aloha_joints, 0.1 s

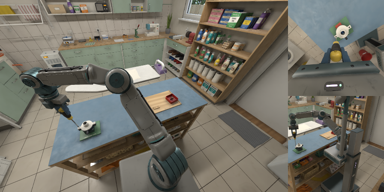R joints -17 50 64 67 -41 85 -82, 453 457 261, -4 4 -100, -42 -91 -1, 31. Torso joints 553. Base. Head -18 44. Camera 2 125 708, 68 -22 -70, -30 -95 0
[-0.296, 0.868, 1.123, 1.177, -0.708, 1.491, -1.428, 0.28, 0.553, 0.000, 0.000, 0.000, -0.308, 0.770]

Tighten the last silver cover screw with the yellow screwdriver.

[-0.283, 0.930, 1.225, 1.153, -0.797, 1.560, -1.895, 0.20, 0.554, 0.000, 0.000, 0.000, -0.307, 0.770]
